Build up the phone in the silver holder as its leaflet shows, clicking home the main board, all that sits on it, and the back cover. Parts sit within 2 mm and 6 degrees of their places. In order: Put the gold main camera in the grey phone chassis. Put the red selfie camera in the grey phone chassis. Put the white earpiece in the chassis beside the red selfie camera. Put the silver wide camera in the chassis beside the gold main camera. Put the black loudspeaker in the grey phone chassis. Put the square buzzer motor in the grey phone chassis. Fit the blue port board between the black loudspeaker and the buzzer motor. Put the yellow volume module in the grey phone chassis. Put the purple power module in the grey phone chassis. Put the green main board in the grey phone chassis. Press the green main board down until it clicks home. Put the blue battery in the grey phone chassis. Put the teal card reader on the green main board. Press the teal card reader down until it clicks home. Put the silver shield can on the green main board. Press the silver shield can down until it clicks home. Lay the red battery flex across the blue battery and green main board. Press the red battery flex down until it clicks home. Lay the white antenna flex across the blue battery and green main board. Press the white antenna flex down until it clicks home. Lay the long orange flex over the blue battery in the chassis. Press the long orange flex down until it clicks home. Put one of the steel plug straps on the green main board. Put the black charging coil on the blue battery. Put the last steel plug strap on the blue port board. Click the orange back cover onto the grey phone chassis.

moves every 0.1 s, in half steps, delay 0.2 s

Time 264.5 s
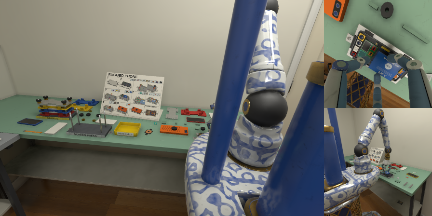C524 R577616435483598502598517492049t500470645i530515646m470515646e583477407

hold
hold
hold
hold
hold
hold
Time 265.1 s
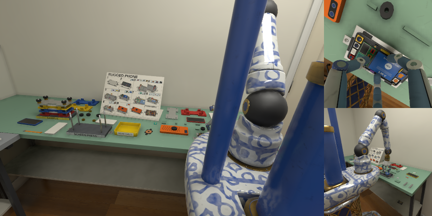C524 R577618436483598503598517493049t500470645i530515646m470515646e584479409

hold
R500502498
R500506498498498502500
R500506500
R500506502500500500500
R500500500
R500498500
hold
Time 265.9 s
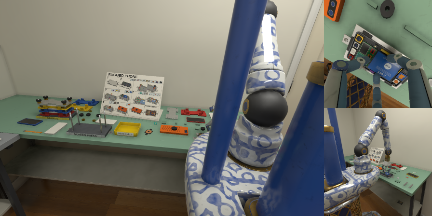C524 R577619436482598502598518493048t500470645i530514646m470513646e585479410

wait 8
Rt500498500i496500499m505501499
Rt500494501i500503500m500504500
Rt500490501i505505500m496506501
Ri506506500m495506501
Ri506506501m494507501
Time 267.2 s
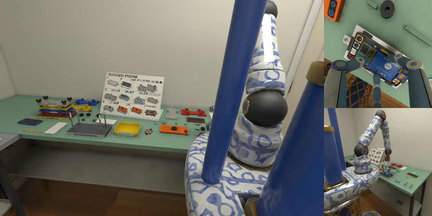C524 R577619436482598502598518493050t500468646i530515646m470514646e585479410

Rt500498500i506506501m494507501
Ri505506501m494508501
Ri505506501m494508501
Ri505507501m494509501
Ri506507501m493510501
Ri506507501
Ri506507501m493510501
Ri506508501m492511501
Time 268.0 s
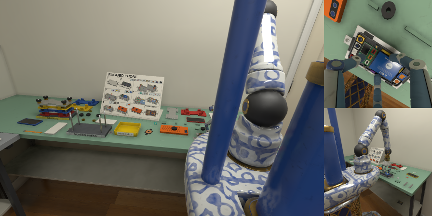C524 R576618436482598502598518493062t500460646i534518646m467517646e585479410

R506500499
R506498499t500501500i502505501m497507501
R510500499500500498500t500507500i494498501m505499501
R514500499499500494500t500511500i490495500m510496501
R514502501499500494500t500511500i489495500m510496500
R514502501499500494500t500511500i486497499m513497499
R516502503499500492500t500504500i488496499m515497499
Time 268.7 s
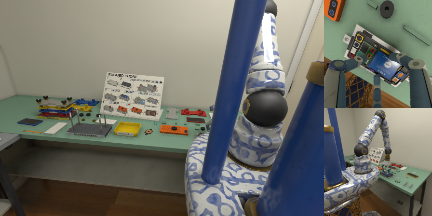C524 R577618435484599502598517493057t500466646i535516647m466515647e583479409

R514500503499500492500t500504500i495498500
R514500505501500492500t500504500i496498500m511504499
R514500505501500492500t500501500i499500500
R512498505499498484500t500503499i495497498m516504497
R508498505498498480500t500506497i490494496m521503495
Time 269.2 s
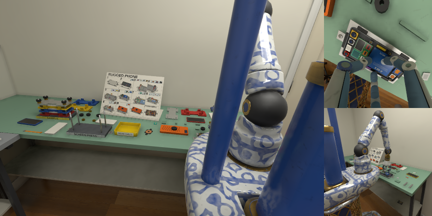C524 R580618435489599501599511492036t500477646i520512647m469505648e580479410

R505498508501498484500t500509496i488493494m524503493
R502500500501500508500m521503494
Rt500504499i495497498m508499497
R500500496t500503500i498499500m503499500
hold
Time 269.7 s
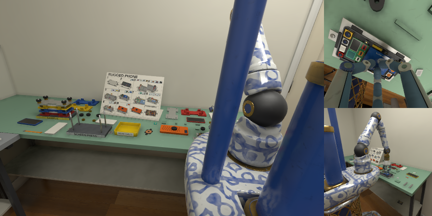C524 R581618435496600500600504492007t500486643i508505641m490505641e574479410

hold
hold
R502496500t500491504i511506505m489506505
R500492500t500490504i512507505m489507505
R500488500t500487503i515508504m486508504
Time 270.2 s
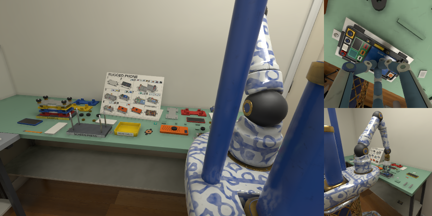C524 R581619435493600500599507492003t500488643i507504641m492504642e576479410

R500484500t500486500i514508501m486508501
R500488500t500484500i515509500m485509500
Rt500487500i512507500m488507500
hold
hold
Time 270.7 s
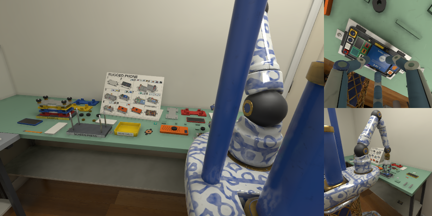C524 R581616435493600500599507492047t500468646i527515646m473515647e575477407

R500502498510500501500
R498504496520500502500
R501504490522500502500
R501500492522500500500
R500496496514502501500
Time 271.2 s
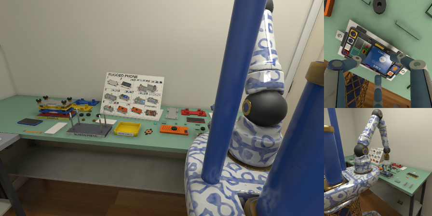C524 R580616435492599507599508493063t500461647i534520646m466520647e581476406

R500496500
hold
hold
R500500500
R498504502502498502500
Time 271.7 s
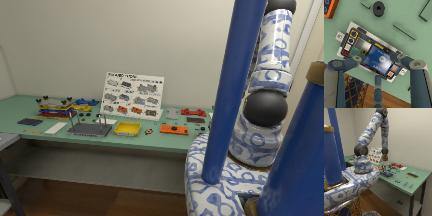C524 R581616434492598517599509493063t500460647i534520646m466520647e594476403

R498508504
R500510504
R500508502
R500506502
hold
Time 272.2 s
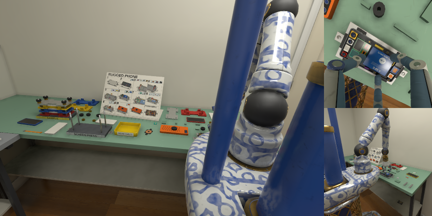C524 R581618434491598518599510494063t500460647i534520646m466520647e597478404

R500500502
R500500504
R500500504
R500500504
hold
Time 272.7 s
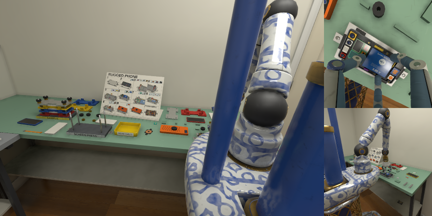C524 R581618435491598518599510494063t500460647i534520646m466520647e598478405

R500500502
R500500502
R500500502
hold
R500498500
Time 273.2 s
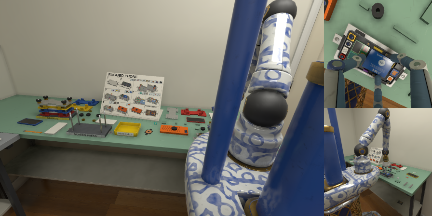C524 R581619436491598518599510494063t500460647i534520646m466520647e597479406

R500494498
R500492496
R502490498
R502488500
R500488500
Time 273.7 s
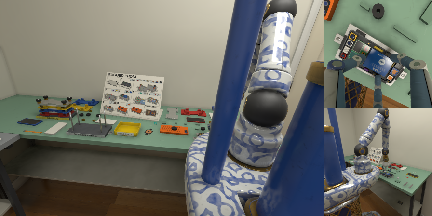C524 R581617435491598518599510494063t500460647i534520646m466520647e597478405

hold
hold
hold
R502476500
R502450500
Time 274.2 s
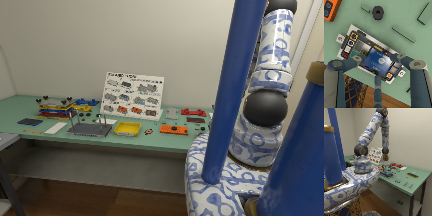C524 R581616435491598518599510494063t500460647i534520646m466520647e594476403

R498424500
R498408502
R496400502
R498402500
R502414500
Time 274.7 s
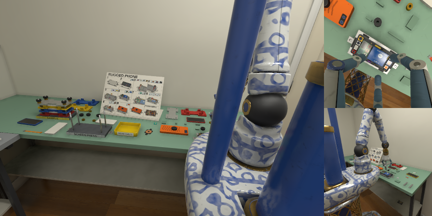C524 R580598436491598518599510494063t500460647i534520646m466520647e579466388

R504432500
R502460502
R500486502
R500498502
hold
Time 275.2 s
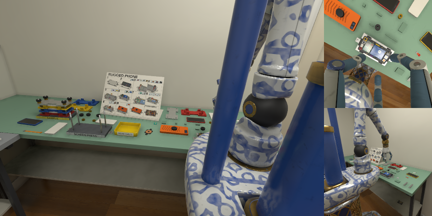C524 R581580435491598518599510494063t500460647i534520646m466520647e579461367

Rt500499500
Rt500493502i506503502m495503502
Rt500481504i518510504m483510504
Rt500469502i529517502m471517502
Rt500466498i529517498m470517498
Rt500478497i520512496m480512496
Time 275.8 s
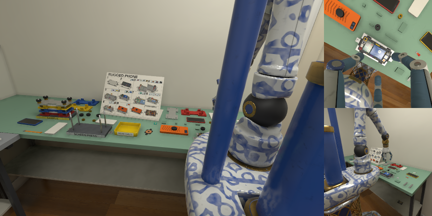C524 R581580435492598517599510494079t500452649i541523649m459523649e579461367

Rt500489497
hold
Rt500499499
Rt500506500i498499500m502499500
Rt500512500i493496500m507496500
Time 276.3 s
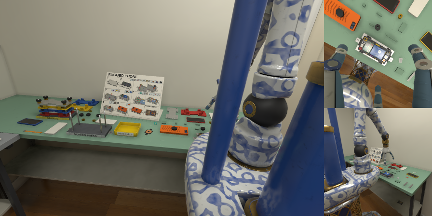C524 R581580435492598517599510494142t500418647i571541647m430541647e579461367

Rt500512500i490494500m510494500
Rt500509499i491494499m509495499
Rt500506499i491495499m508495499
Rt500504500i490494500m509495500
Rt500504500i489494500m510494500
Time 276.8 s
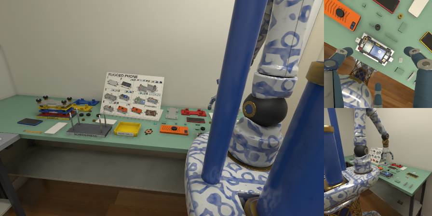C524 R581580435492598517599510494123t500432647i561535647m440535647e579461367

Rt500506500i489494500m510494500
Rt500508500i489494500m510494500
Rt500508500i489494499m510494500
Rt500508500i489494495m510494497
Rt500508500i490494491m510494493
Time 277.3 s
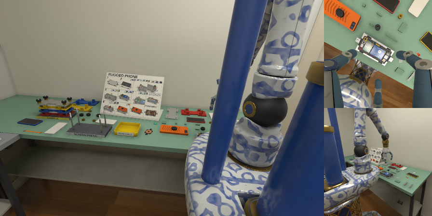C524 R581580435492598517599510494094t500441646i545526646m454527647e579461367

Rt500508500i489494488m510494489
Rt500510497i490494491m510494489
Rt500512492i491494495m510494493
Rt500512490i491495499m509495497
Rt500512490i495497500m506497499
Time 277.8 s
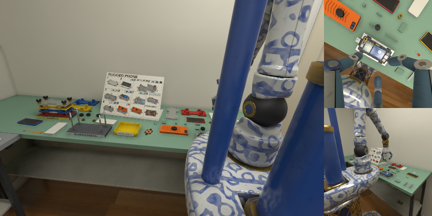C524 R581580435492598517599510494058t500454646i527516634m471517636e579461367

Rt500510494i496498500m505497500
Rt500507497m503498500
Rt500505499
Rt500505500
Rt500505500
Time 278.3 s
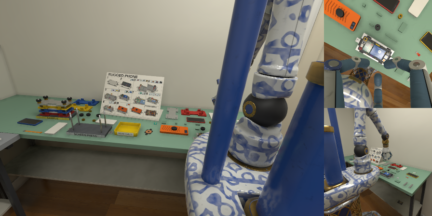C524 R581580435492598517599510494032t500473633i519511633m481511633e579461367

hold
hold
hold
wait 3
R498496500
R490480501500498500500
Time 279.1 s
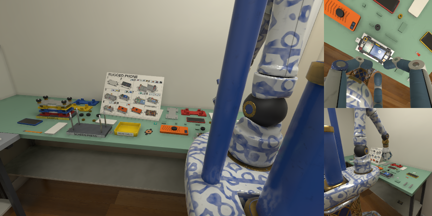C524 R581580435492598517599510494027t500479633i518511633m481511633e579461367

R478468504500494500500
R447490517500488496500
R417522533499480494500
R400542545497470494500
R394550546497464492500
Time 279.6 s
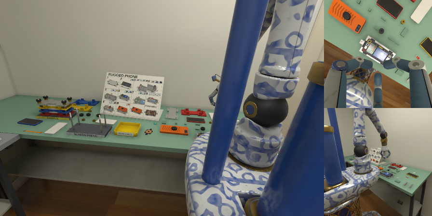C524 R573577438493598517600508500027t500479633i518511633m481511633e578461365

R392552546499460492500
R390552546499458492500
R390552548497456492500
R392554548497454494500
R390554548497454494500
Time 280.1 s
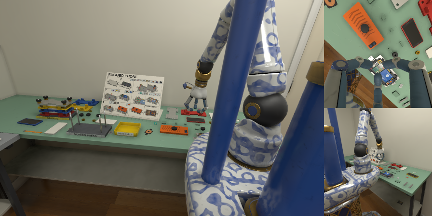C524 R544591450496599512594500534027t500479633i518511633m481511633e564467387

R390554546497456494500
R392554546497458494500
R392554548498460496500
R396552547500466496500
R402550545500472496500
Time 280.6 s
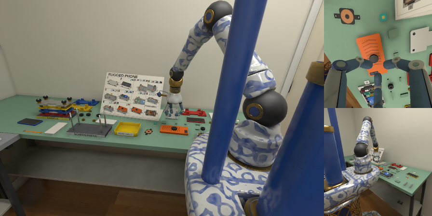C524 R515605461499600507573496568027t500479633i518511633m481511633e547483406

R415548542500480498500
R435548540500488500500
R461544536
R481538530502498502500
R494522519
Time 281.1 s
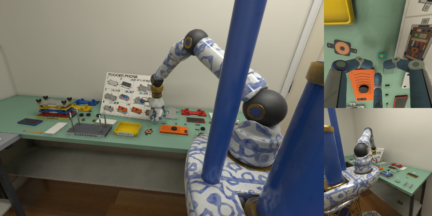C524 R494618472501600504559496580027t500479633i518511633m481511633e533504417

hold
hold
hold
hold
R502504500
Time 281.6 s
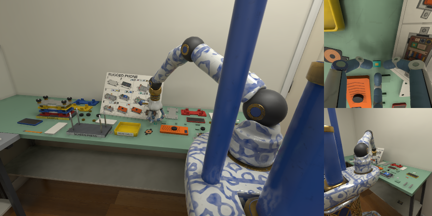C524 R492622475500600505559495581027t500479633i518511633m481511633e531510420

R504508498
R504510496500498500500
R503508494
R502510496
R502510498
R500510500
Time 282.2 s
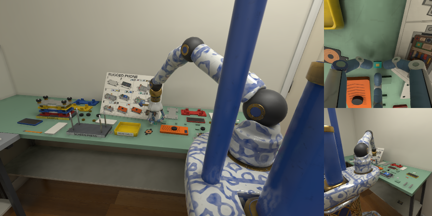C524 R493624474500600505558495581027t500479633i518511633m481511633e531511420

R500510500
R500512500
R502512500
R500510500
R500500500
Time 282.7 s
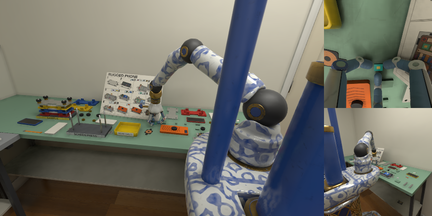C524 R493627474500600505558495581027t500479633i518511633m481511633e530512420

R500498500
hold
Rt500499500
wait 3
Rt500503500i497498500m503499500
Rt500505500i495497500m505497500
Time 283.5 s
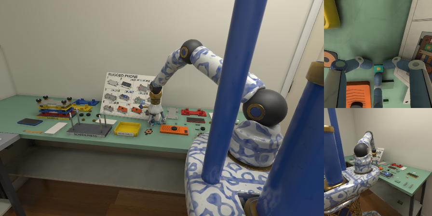C524 R493627474500600505558495581027t500478632i518511633m481511633e530513420

hold
Rt500504500i496498500m504497500
Rt500499500i498499499m502499499
Rt500501499i496498497m504498497
Rt500502498m505498496
Rm504498497
hold
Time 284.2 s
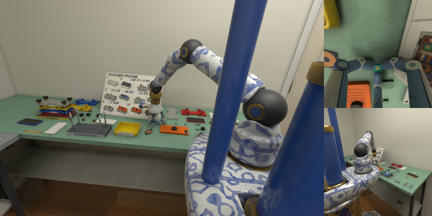C524 R493627474500600506558495581019t500482633i515508633m485508633e530513420

hold
R500478498
R504456496
R519436486
R540430474
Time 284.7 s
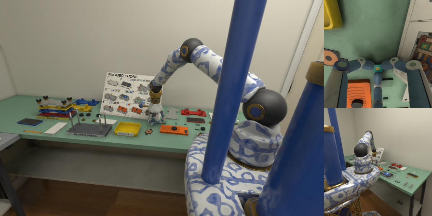C524 R493624474500600506558495581019t500482632i515508633m485508633e530512420

R570448456
R597474441498498500500
R611492436
R613498436
R611498436
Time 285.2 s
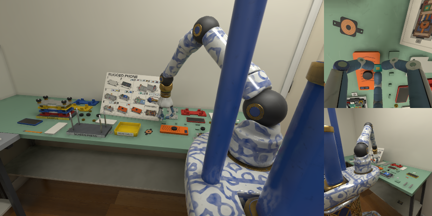C524 R510612464499600506557495582018t500482632i515508633m485508632e540493413

R611500434
R613500434498498498500
R611500434
R607500436
R601502441i496498498m503498499
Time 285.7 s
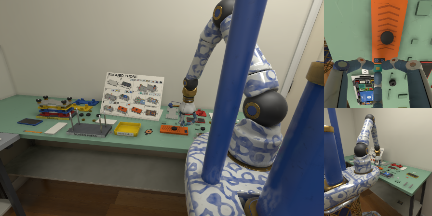C524 R539612447499600506557495582019t500482632i515508633m485508632e554480407

R588508450498500500500
R571518460
R544530474
R521536488t500501499i497498498m502498498
R508526497
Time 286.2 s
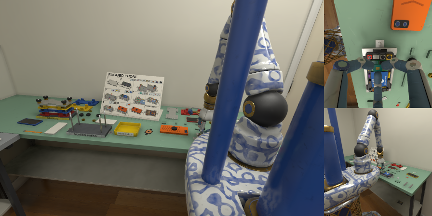C524 R562615434499600506557496582018t500482632i515508633m485508633e568475404

hold
Rm502499499
hold
R500502500
R500508498500498498500
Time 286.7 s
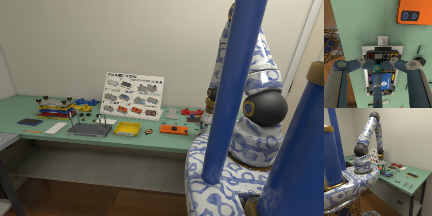C524 R564620433500600505557496582019t500482632i515508633m485508633e569478409

R502512496
R502510498
hold
hold
hold
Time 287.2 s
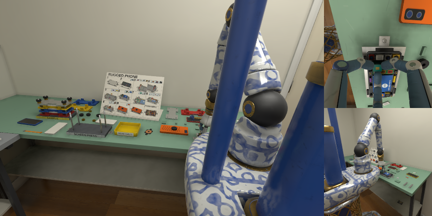C524 R564622433500600505556495583019t500482632i515508633m485508633e567480410

R500500498500498500500
R500502498
R498504498
R500506500
R500504500
Rt500502499i498498499
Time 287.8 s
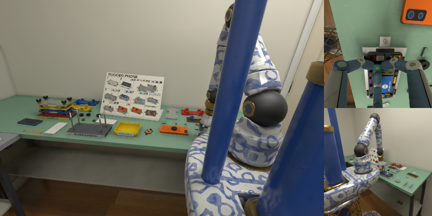C524 R564622433500600505555495583019t500482632i515508633m485508633e567480411

hold
hold
Ri498498498
hold
hold
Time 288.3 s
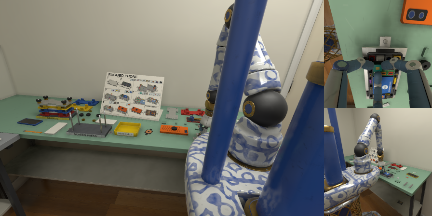C524 R564623433500600505555495583019t500482632i515508633m485508633e567481411

hold
Ri498499499m501499499
Rt500501500i499500500m500499500
Rt500499500i501500500m499500500
Rt500498500i502501500m499501500
Rt500497500m498501500
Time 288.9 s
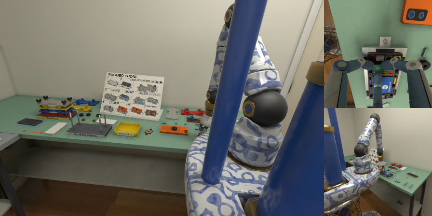C524 R564623433500600505555495583019t500482632i515508633m485508633e567481411

Ri503502500m497502500
hold
hold
Ri501501500m499501500
hold
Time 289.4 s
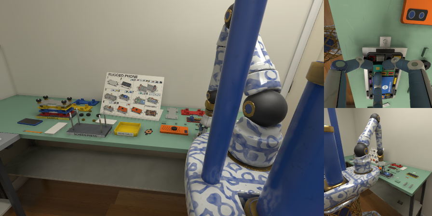C524 R564623433500600505555495583025t500479632i518510633m482510633e567481411

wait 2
R500498500
R500494500
R500490500i499500500m501500500
R502492500498500500500t500505501i495498500m505498500
R504496500492500501500
R504500502490500501500t500505500i495497500m505497500
